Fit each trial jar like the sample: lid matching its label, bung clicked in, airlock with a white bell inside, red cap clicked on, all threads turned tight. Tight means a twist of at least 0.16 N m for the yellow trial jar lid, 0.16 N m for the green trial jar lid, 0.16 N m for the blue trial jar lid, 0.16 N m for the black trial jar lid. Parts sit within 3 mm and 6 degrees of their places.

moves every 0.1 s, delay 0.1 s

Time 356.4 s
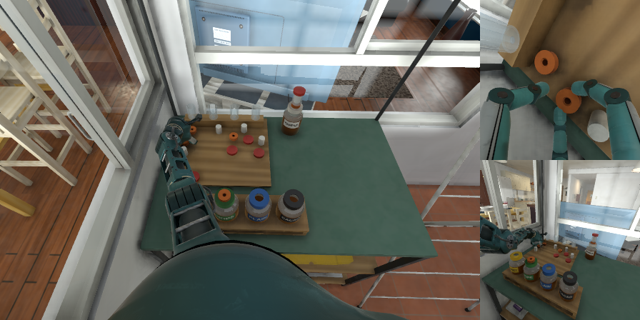C555 R448682407498587549505549413034t500477651i523513652m477513652e476623306 E492555

R500499500
R500495500
R500489499
R501477498500502500500
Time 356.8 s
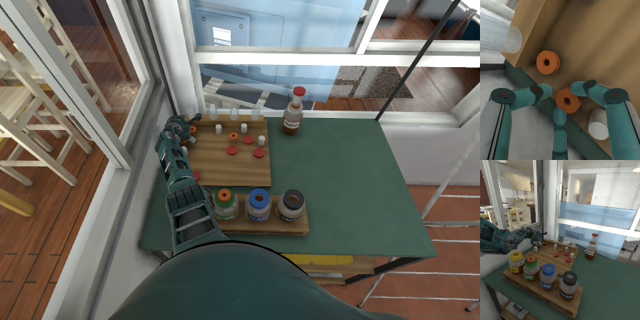C555 R448680407498587549505549413033t500478650i523513652m477513652e477624305 E492555

R503466495500505500500
R508458489500509500500
R514455481499513500500
R519458474499516500500
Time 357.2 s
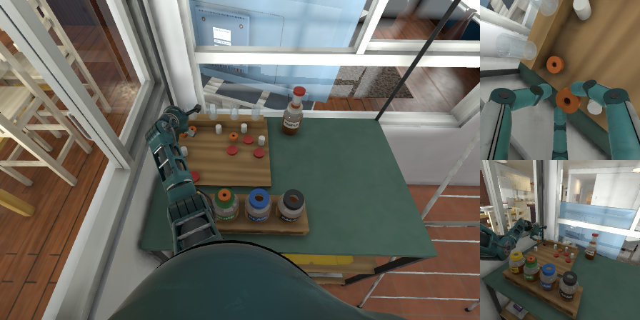C555 R451662402504587549493549413033t500478650i522513652m477513652e477628300 E492555

R523463468500516500500
R528470464500516499500
R530475462499516499500
R531480460499517499500
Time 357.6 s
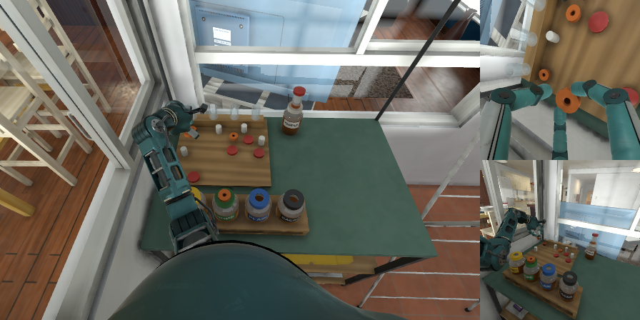C555 R463648387515587546473549417033t500478650i522513652m477513652e479634293 E492555

R532483459499517499500
R532486459499517500500
R532488458500516500500
R533490458499516499500
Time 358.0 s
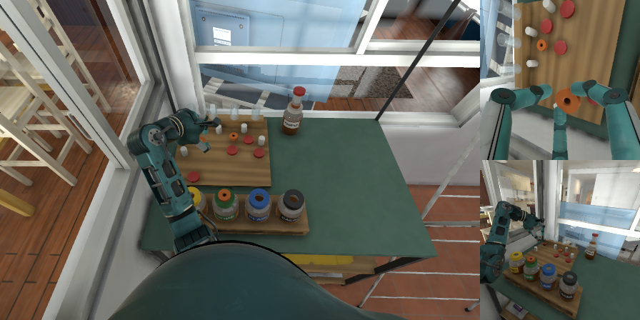C555 R477642368525587542453548426033t500478650i522513652m477513652e482639285 E492555

R534492458499517499500
R534494458499517499500
R535495457499517499500
R535496457499517499500
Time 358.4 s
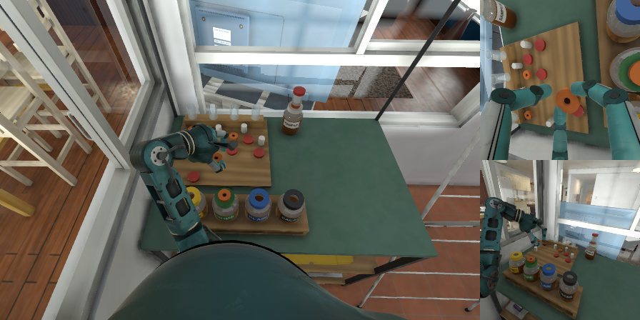C555 R492639349534588534437548439033t500478650i522513652m477513652e485643278 E492555

R535498458500517499500
R535499458500517499500
R534501460499516499500
R528503469499510499500
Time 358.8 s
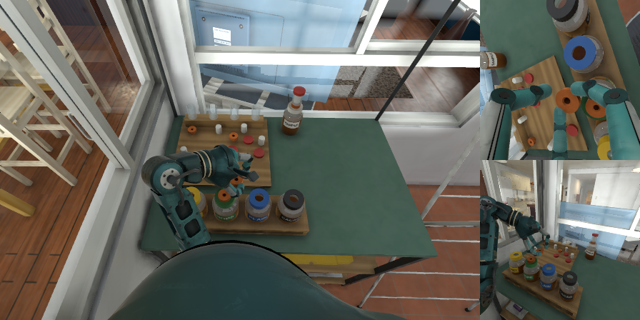C555 R508638330541588525425548455033t500478650i522513652m477513652e491647271 E492555

R521504480
R511503491500502499500
hold
R500500500
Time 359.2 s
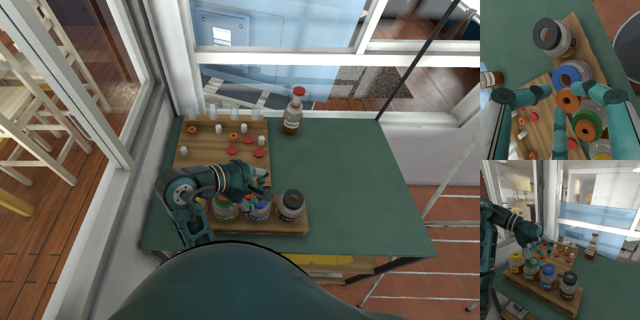C555 R513640325542588523423548458033t500478650i522513652m477513652e494648267 E492555

hold
hold
hold
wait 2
R500500501
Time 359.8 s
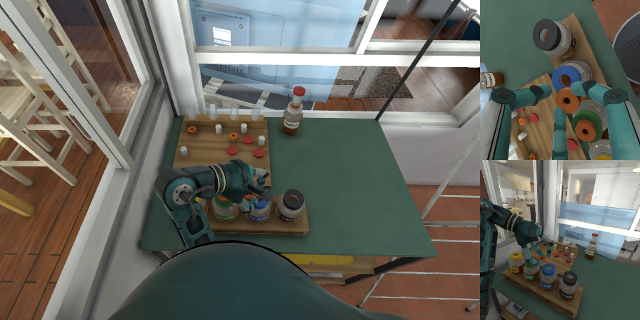C555 R513640325542588523423548458033t500478650i522513652m477513652e494648266 E492555

hold
hold
hold
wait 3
R510503504
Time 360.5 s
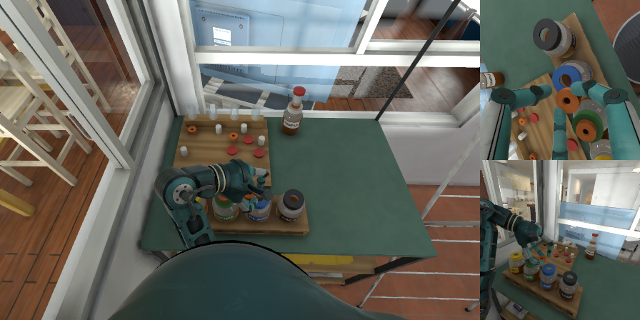C555 R513640325542588523423548458033t500478650i522513652m477513652e494648266 E492555

R519506507
R518509506
R512511504
R505512502
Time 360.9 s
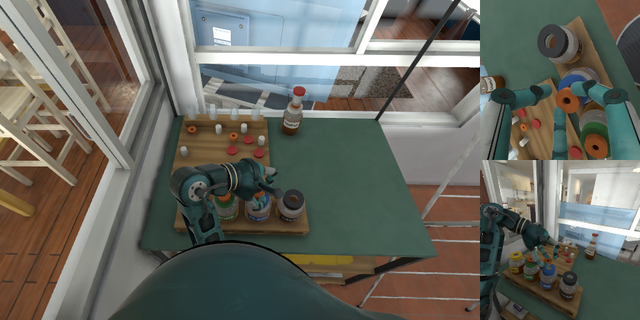C555 R520643328542588523423548458033t500478650i522513652m477513652e497649264 E492555

R501511500
R499510500
R500510500
hold
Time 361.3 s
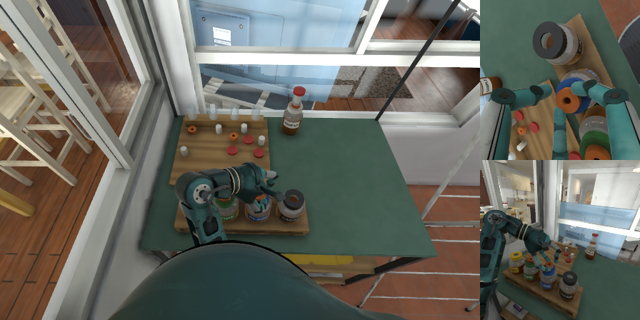C555 R520648328542587523423548458033t500478650i523513652m477513652e499650260 E492555

R500502500
hold
R500500500
hold
hold
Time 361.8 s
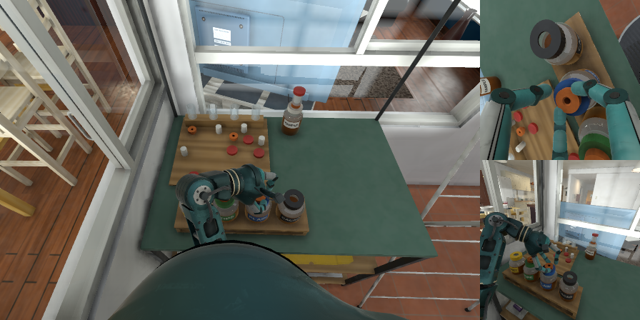C555 R520649328542588523423548458034t500478650i523513652m477513652e499650260 E492555

hold
R500501500t500498500i494497497m506496497
Rt500494502i499500499m501500499
Rt500491502i504502500m496502500
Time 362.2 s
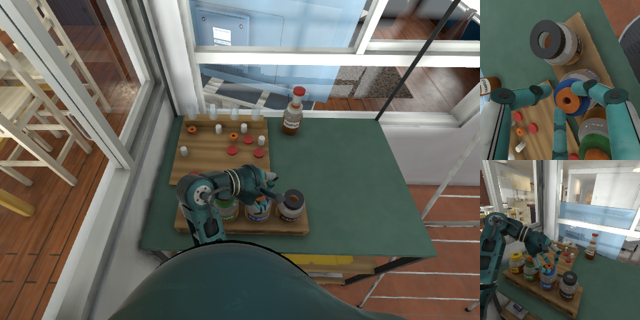C555 R520649328542587523423548458036t500476650i524514652m476514652e499650260 E492555

Rt500492502i505503501m496503501
Rt500495501m495503501
Ri505503501
R500500500m495503501
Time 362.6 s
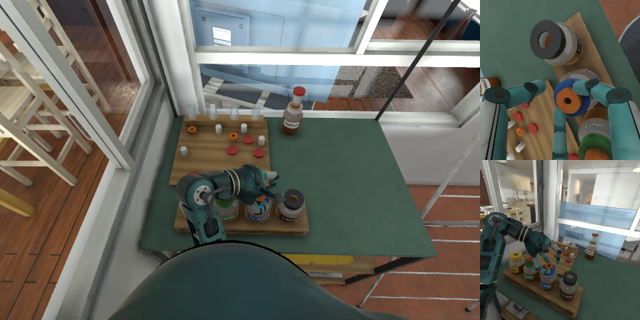C555 R520649328542587523423548458044t500468652i526515652m474515652e499650260 E492555

R500493500i505503501
R500486500
R500489500i500500501m500500501
R500496500i498499500m501499500
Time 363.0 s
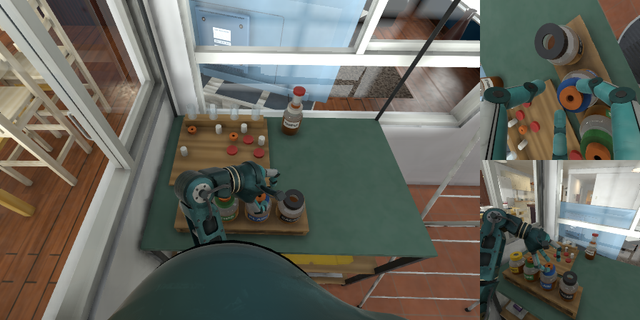C555 R520645328542588523423548458051t500468652i530517653m470517653e498649263 E492555

R500499500m502499500
hold
Rt500503500i497498500m503498500
Rt500508500i493496500m507496500
R499501500t500512500i489494500m511494500
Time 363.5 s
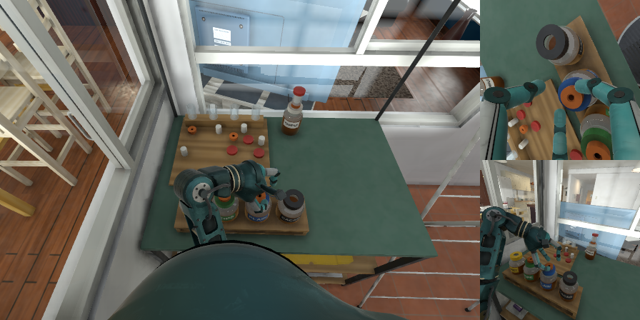C555 R520645328542588523423548458045t500470652i527516653m473516653e498649263 E492555

Rt500512500i489494500m511494500
R499501499t500502500i497498499m504498499
Rt500506498i492496497m508495497
R499501500t500501500i499499500m501499500
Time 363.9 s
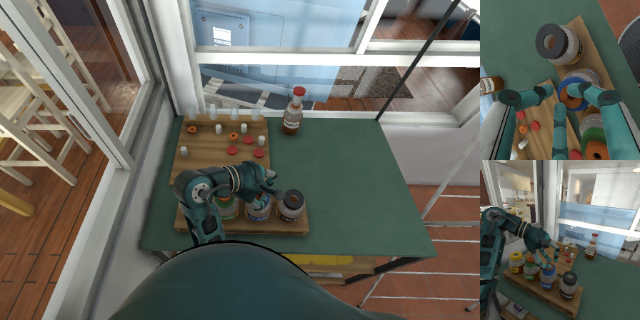C555 R520645328542587523423548458024t500480652i517510652m483510652e498649263 E492555

R499501500t500504499i495497499m505497499
Rt500505498i493496497m506496497
R499501499t500499500i501500500m499500500
Rt500501499i498499499m502499499
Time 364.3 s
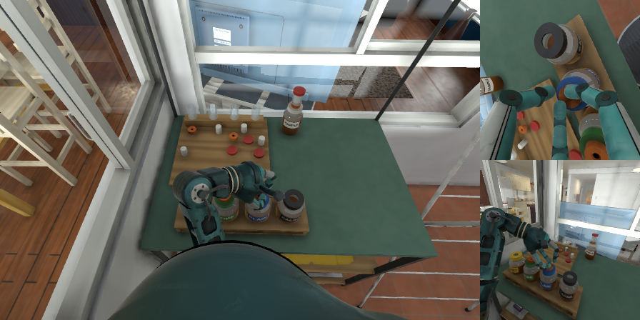C555 R520645327542587523423548458010t500486651i511506650m489506650e498649262 E492555

R499501500t500498502i503502503m497502503
R499502500t500501500i499500500m501500500
R500506500t500503499i495497498m505497498
R500511500t500500501i501501501m499501501
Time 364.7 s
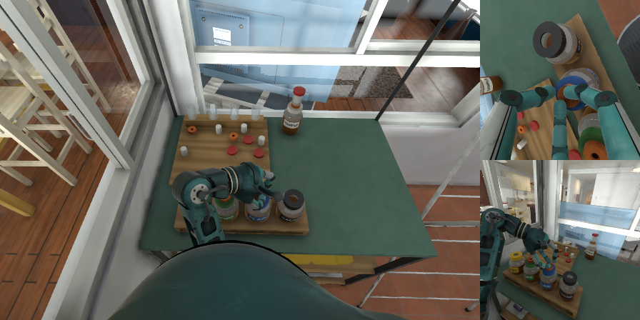C555 R519646327542587523423548458013t500484652i513507651m487507652e498650261 E492555

R500513499
R500515499i507504504m493504504
R500516500i508505504m492505504
R500513500i510506506m490506506
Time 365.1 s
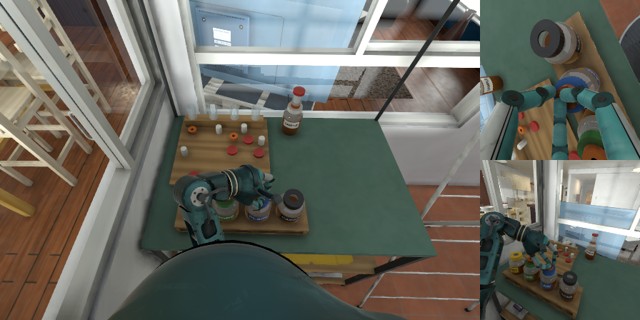C555 R519648328543587525424550459006t500484653i508504649m492505649e499650260 E492555

R500507500i511507507m489506507
R500500500i513507507m488507507
R500493500i514508507m486508507
R500489500499500500500i514508506m486508506
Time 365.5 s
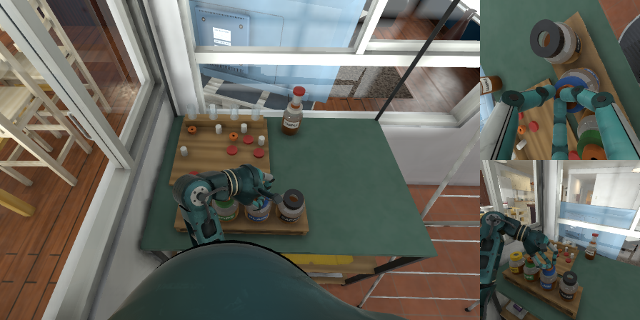C555 R519647327542587524423549458011t500484653i511506651m489506651e498650262 E492555

R501492500i510506504m490506504
Ri499499499m501499499
Ri494496497m507496497
Ri492496497
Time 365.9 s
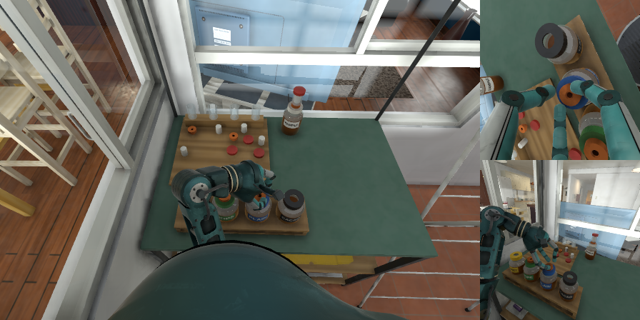C555 R519644327542588523423548458026t500484653i521512655m479512655e497649263 E492555

R500499500t500498500i497498498m503498498
R500496500t500492500i504502499m496503499
R499493502t500487499i510506499m490506499
R495490515500498500500t500485500i513507500m488507500
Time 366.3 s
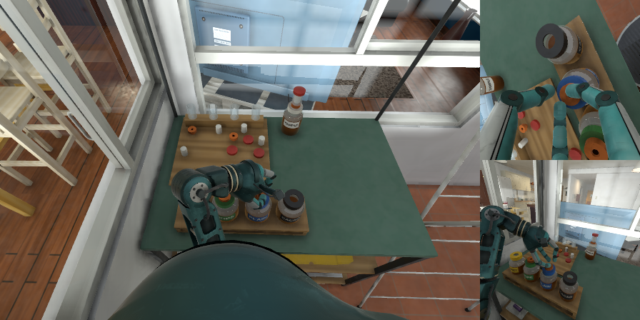C555 R519643327542588523423548458024t500479653i518510653m482510653e497649265 E492555

R491490529500495500500t500490500
R489498540500492499500
R487506546501490499500
R487511547501490500500
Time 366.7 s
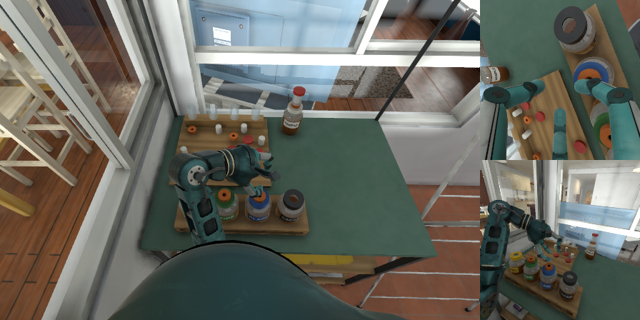C555 R515641341541587526428549451049t500467653i529516653m472516653e494646275 E492555

R487513546501489500500
R486516546501488499500
R486518546502489499500
R487519546502489500500
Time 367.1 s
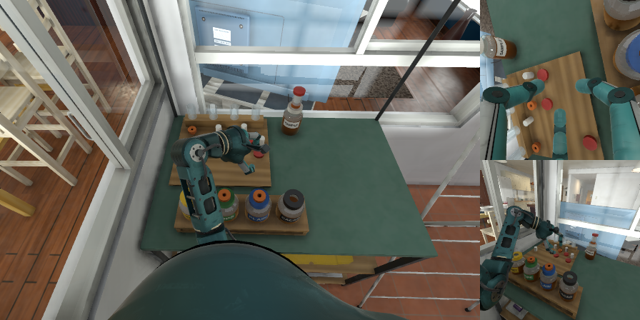C555 R509647362537587533437550440050t500467653i529517653m472516653e493643282 E492555

R487520545501488500500
R487521544502488500500
R488523544502489500500
R488524543502489500500
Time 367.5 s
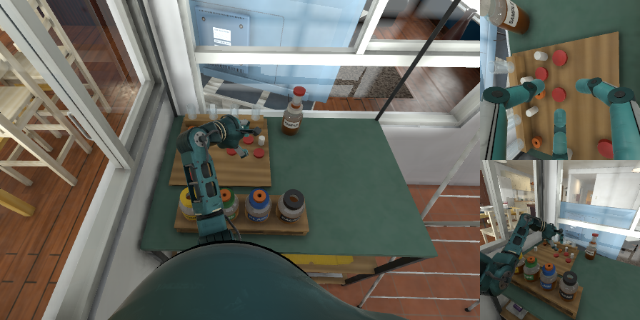C555 R503656382532586540448551431050t500467653i529517653m472516653e492640289 E492555

R488525543502488500500
R489527542502488500500
R490527539501490500500
R493523530501493501500
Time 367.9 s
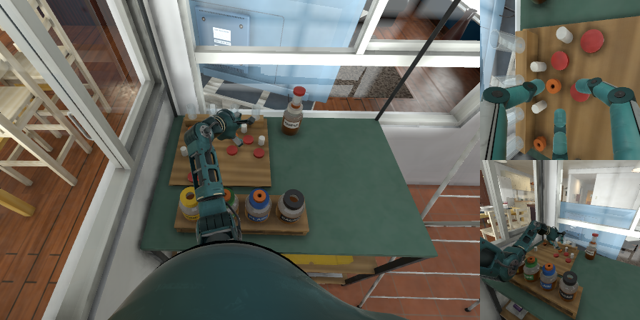C555 R498667401526585545460552424050t500467653i529517653m472516653e491633299 E492555

R496516520501496501500
R498509510
hold
hold
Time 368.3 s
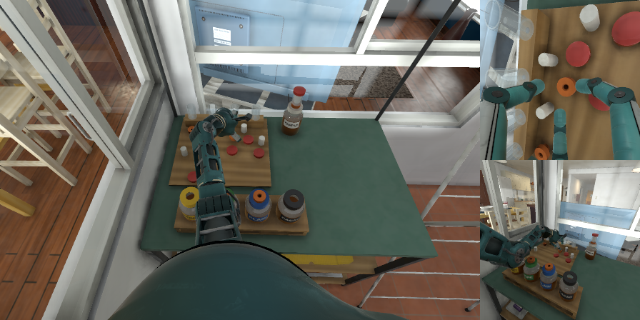C555 R496673408523585547464552423050t500467653i529517653m472516653e491629303 E492555

hold
R503510506501500500500
R505519511
R505520512
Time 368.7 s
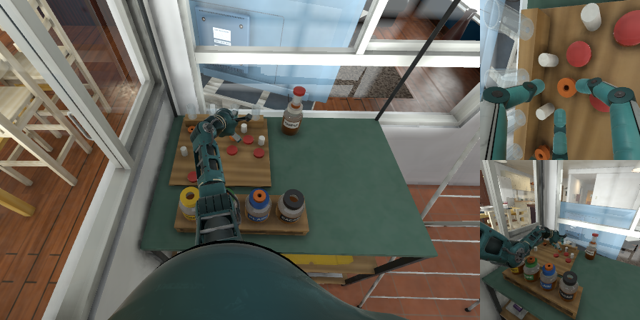C555 R497676410523585548464553423050t500467653i529517653m472516653e491627306 E492555

R504516510
R502509505
hold
hold
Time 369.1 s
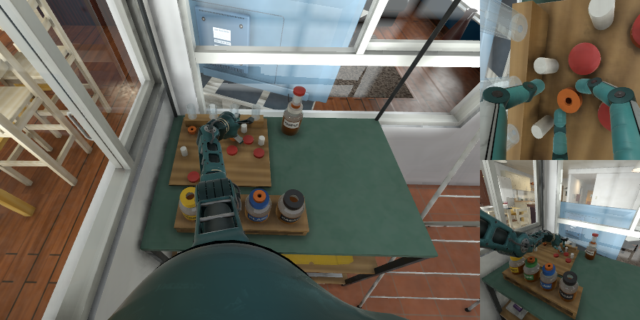C555 R499682413523585548464553423050t500467653i529517653m472516653e491623310 E492555

Rt500503500i497498500m503498500
R500501500t500509500i492495500m505497500
Rt500506500i495497500
Rt500506500i495497500m505497500
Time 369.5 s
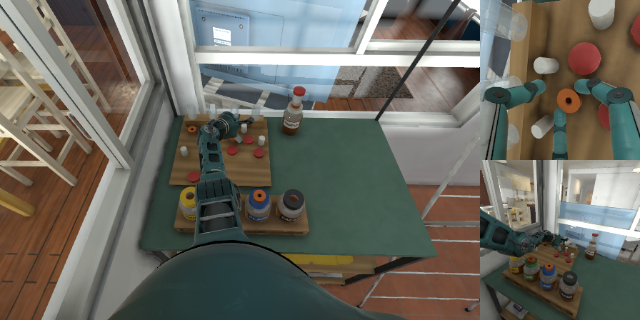C555 R499682413523585548464553423041t500472653i525514653m474515653e491623310 E492555

Rt500501499i497498498m503498498
Rt500504498i492495497m507496497
Rt500506497i489493495m511494495
R500499500t500506498
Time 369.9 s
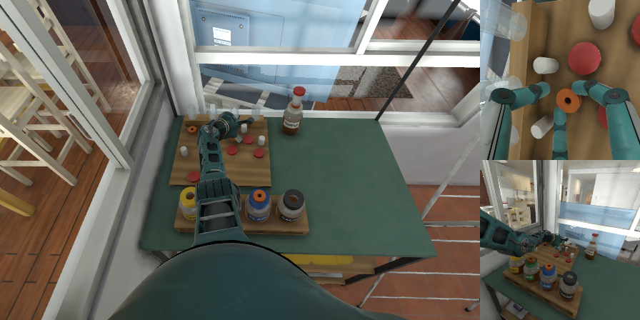C555 R499682414523585548464553423036t500476651i524514653m476514652e491623310 E492555

R500495500
R500490498
R504481491500502499500
R508475481500504500500
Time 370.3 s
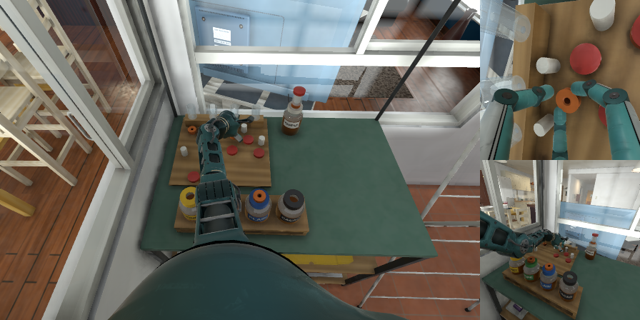C555 R499679413523585548463553423031t500481650i523513652m477513652e492626307 E492555

R512472471500507500500
R515471463500510500500
R516472459500512500500
R517474458500512499500
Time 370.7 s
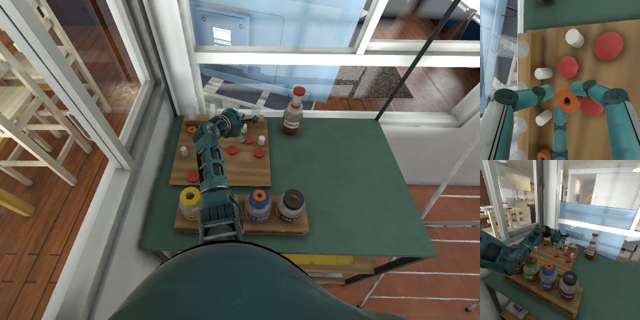C555 R505666399528585545455553429031t500482650i523513652m477513652e493636295 E492555

R518476457499512499500
R519477457499513500500
R519478456499513500500
R519479456499513499500
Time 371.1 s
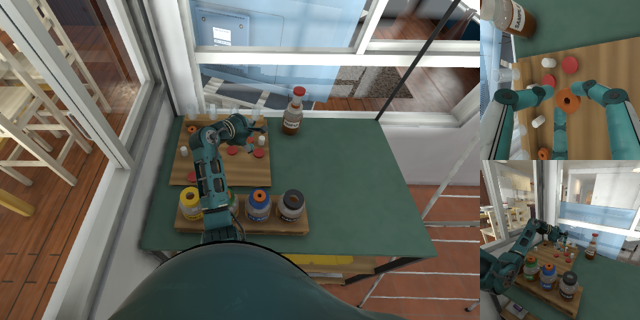C555 R513655380536585539442553438031t500482650i523513652m477513652e495642285 E492555

R520481456500513499500
R520482455500513500500
R520483455499513500500
R521484455499513499500
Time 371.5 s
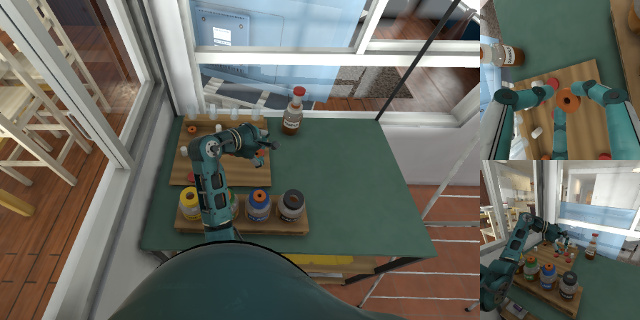C555 R521647360542585532432553449031t500482650i523513652m477513652e497645278 E492555

R521485454499513499500
R521486454500513499500
R522488454500513500500
R522491456499512500500
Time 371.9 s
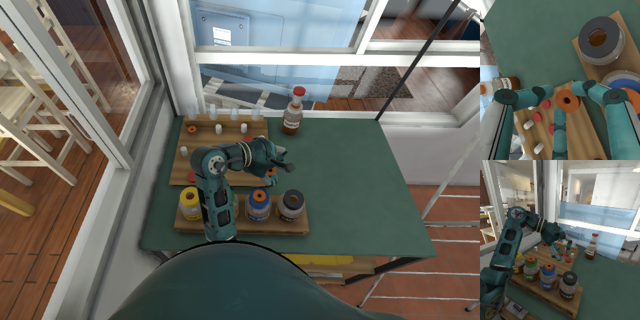C555 R530641339547585524424553462031t500482650i523513652m477513652e499648271 E492555

R519496465499508499500
R514500477499504499500
R508501489
hold
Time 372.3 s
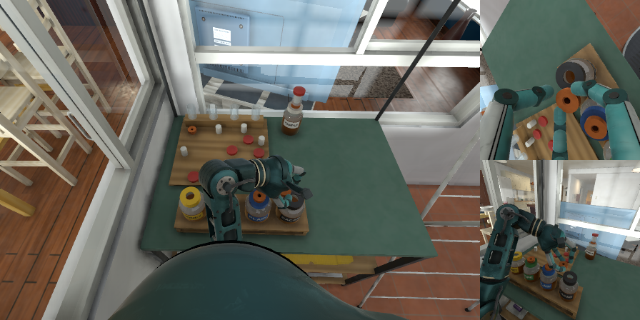C555 R538639326549585519421553469031t500482650i523513652m477513652e501649265 E492555

R500500500500501500500
hold
hold
hold
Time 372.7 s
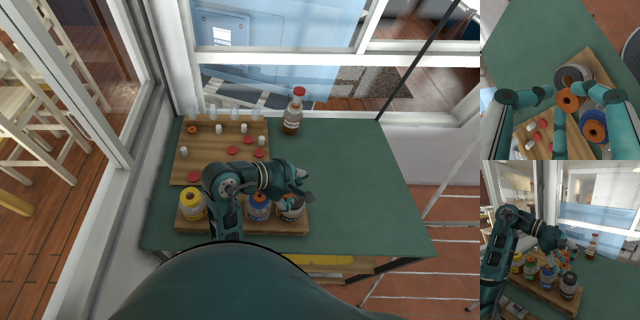C555 R538639325549585519421553470031t500482650i523513652m477513652e501649265 E492555

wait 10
R502500500
R511502502
R519505504
R517509503
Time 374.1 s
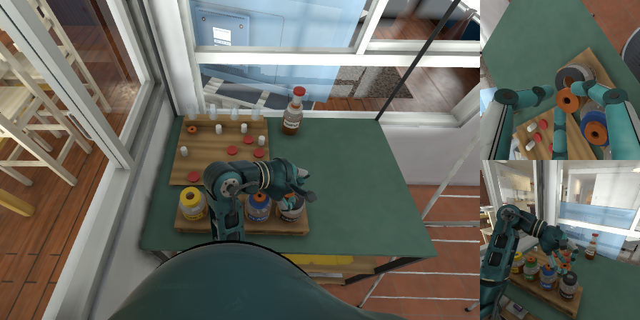C555 R541640326549585519421553470031t500482650i523513652m477513652e502649265 E492555

R511512502
R505512501
R501511500
R500510500
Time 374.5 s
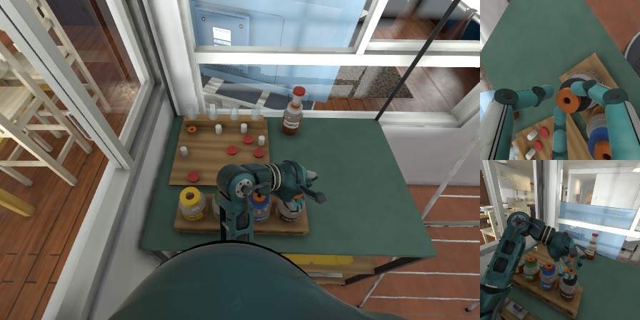C555 R545645327549585519421553470031t500482650i523513652m477514652e503650261 E492555

R500510500
R500506500
hold
hold
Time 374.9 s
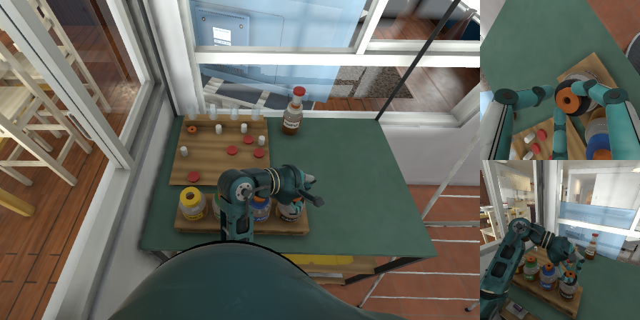C555 R545648327549585519421553470032t500482650i523513652m476514652e503650259 E492555

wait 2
R500501500t500499500
Rt500495501i494497498m506497498
R500501500t500490502i501500499m500500499
Rt500488502i504502500m496502500
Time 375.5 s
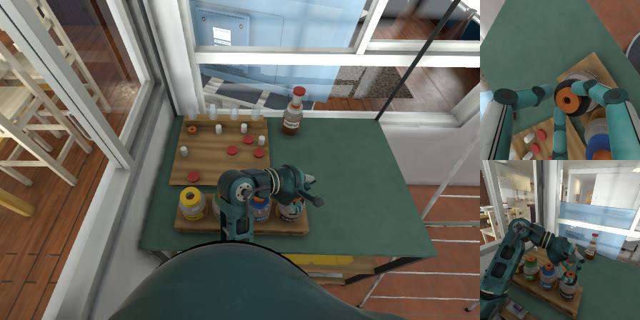C555 R545649327550585519421553470034t500479650i524514652m476514652e503650259 E492555

Rt500491502i504503500m496502500
Ri504502501m496502501
Ri504502501
R500499500i504502501m496502501
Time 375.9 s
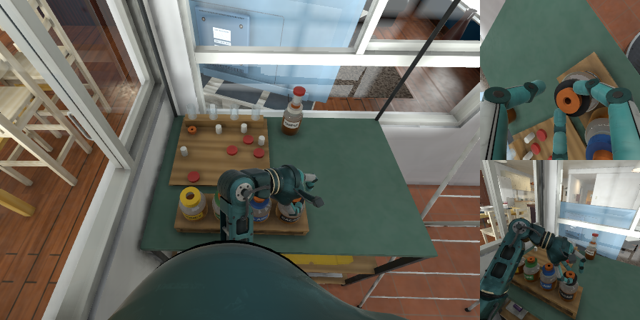C555 R545648327550585519421553470045t500468653i526515652m474515652e503650259 E492555

R500493500i505503501
R500487500m497502501
R500489500i500500499m501500500
Ri498499500
